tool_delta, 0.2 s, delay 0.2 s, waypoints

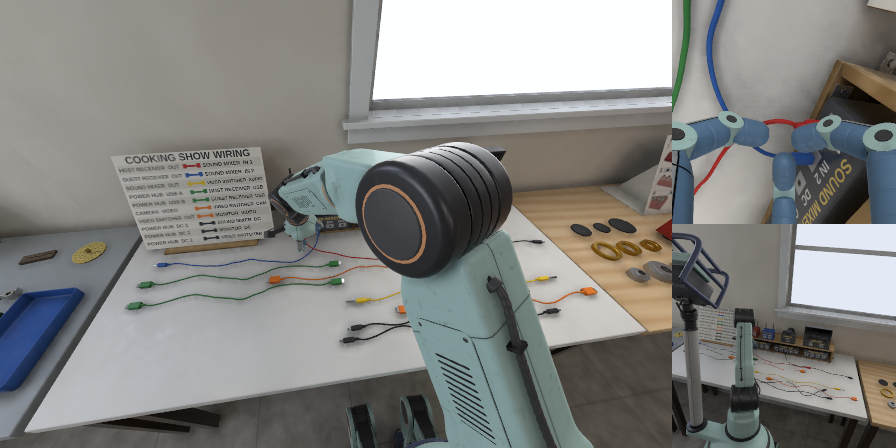R -100 543 483, 0 94 35, 9 -35 93, 18, tips 0 -21 135, 13 7 133, -13 8 133. Base. Head -8 45. Camera 596, 0 71 71, 100 0 0

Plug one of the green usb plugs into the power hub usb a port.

R493485483506490532495t500507497i499500500m500500500 B500500500 E500500
